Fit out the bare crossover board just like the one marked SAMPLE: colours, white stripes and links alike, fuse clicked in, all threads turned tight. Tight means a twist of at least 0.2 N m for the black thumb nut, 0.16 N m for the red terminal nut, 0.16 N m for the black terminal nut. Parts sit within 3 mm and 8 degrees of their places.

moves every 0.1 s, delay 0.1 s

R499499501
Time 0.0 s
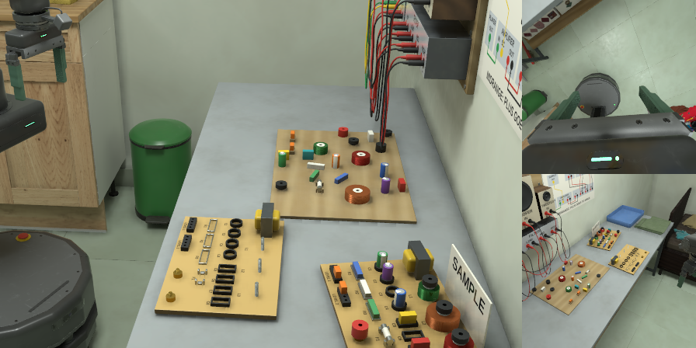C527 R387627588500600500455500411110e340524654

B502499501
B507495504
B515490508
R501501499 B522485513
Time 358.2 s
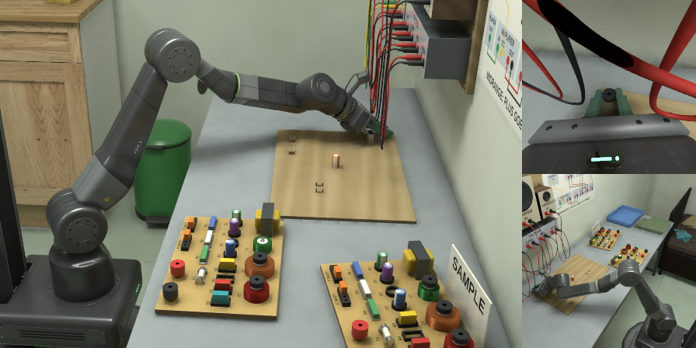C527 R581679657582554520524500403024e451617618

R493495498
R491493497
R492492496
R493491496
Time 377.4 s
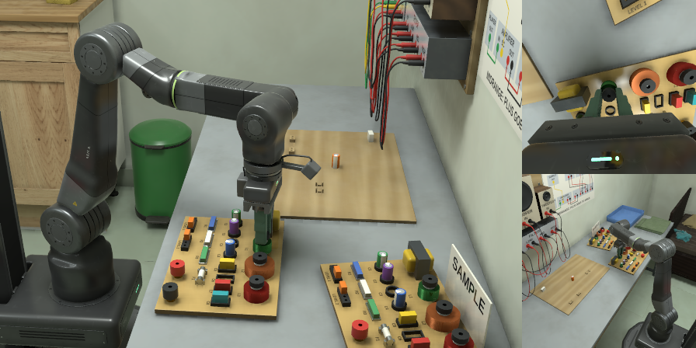C527 R501674523500600500457500410025e426603576

R498500500500560500500
R498500500500560501500
R499500500500560501500
R499500500500560500500
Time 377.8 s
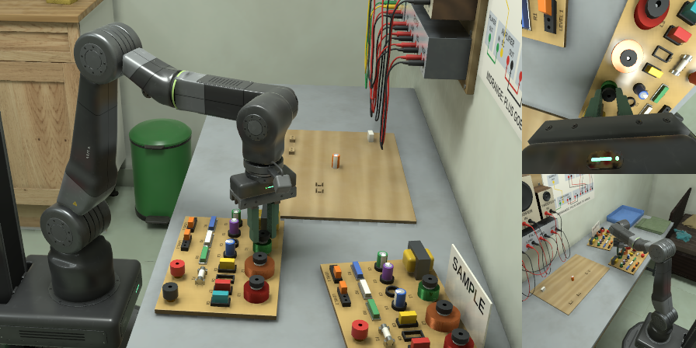C527 R501674523500600500401500488025e426603576

R499500500500560500500
R499500500500560500500
R499500500500560500500
R499500500500560500500
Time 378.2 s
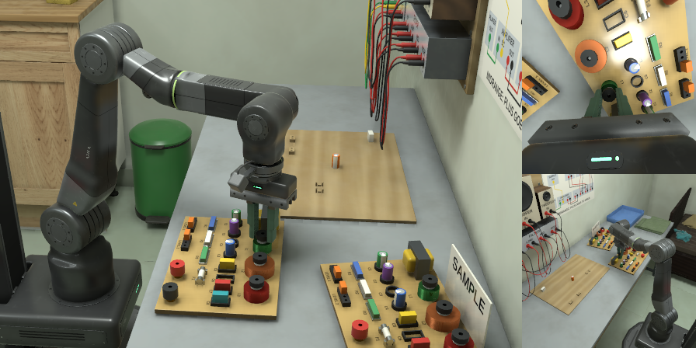C527 R501674523500600500428500570025e426603576

R499500500500560500500
R499500500500558500500
R499500500500547500500
R499500500500534500510
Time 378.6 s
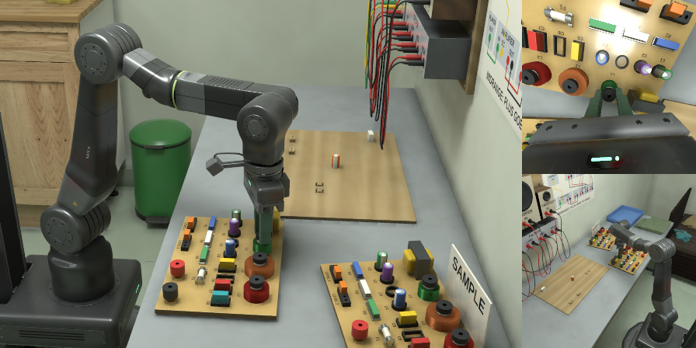C527 R501674523500600500501500600025e426603576

R499500500500519500506
hold
hold
hold
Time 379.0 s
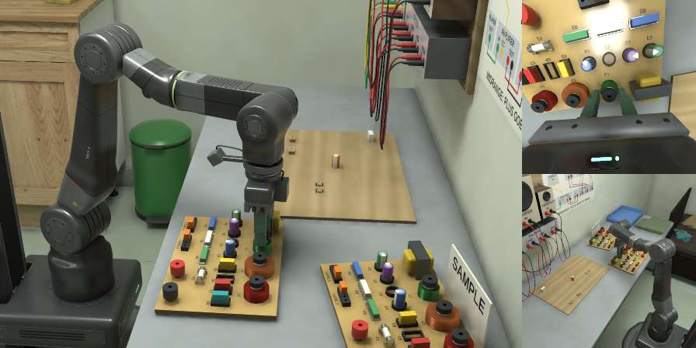C527 R501674523500600500518500598031e426603576

hold
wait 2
R500499500500488500500
R500499500500474500500
R499500501500458500500
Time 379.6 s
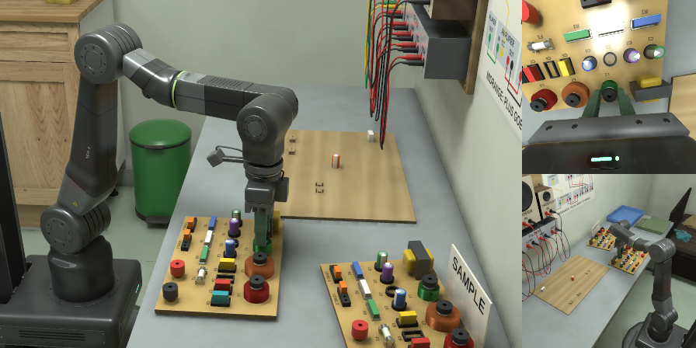C527 R501674523500600500506500600031e426603576

R499500501500447500500
R499499501500441500500
R499499500500440500500
R499499500500440500500
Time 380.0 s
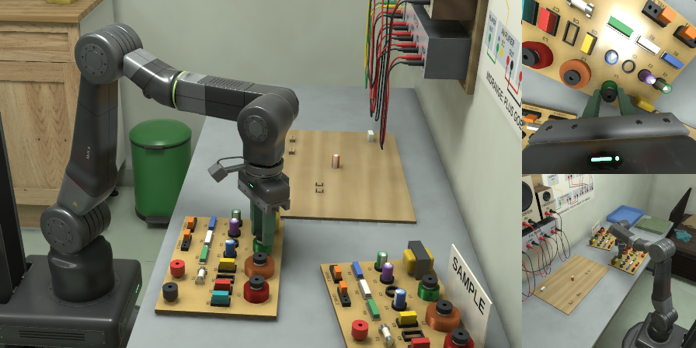C527 R501674523499600500433500575031e426603576

R500499500500441500500
R500499501500440500500
R499500501500440500500
R499500501500440500500
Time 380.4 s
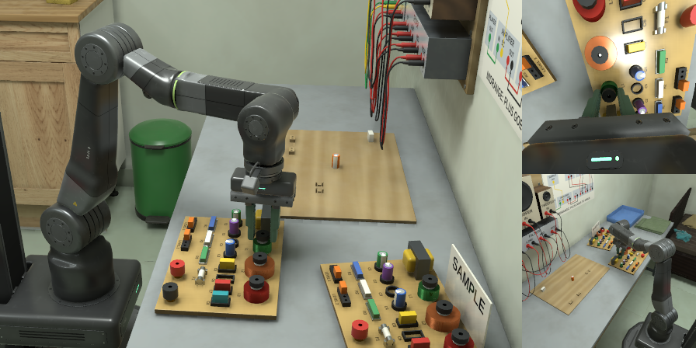C527 R501674523500600500400500495031e426603576

R499499500500441500500
R499499500500441500500
R499499500500440500500
R500500501500440500500
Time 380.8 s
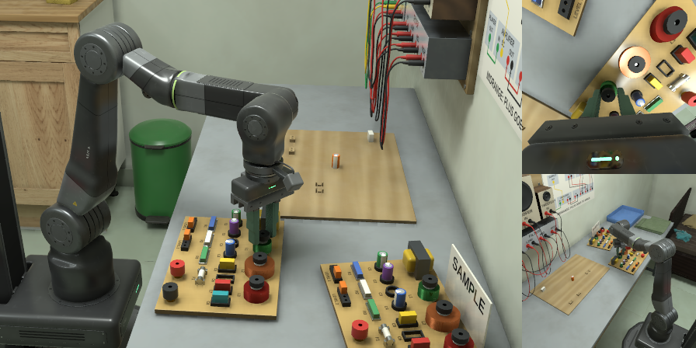C527 R501674523500600500449500414031e426603576

R500499501500440500500
R499499501500440500500
R499499500500440500500
R499500500500440500500
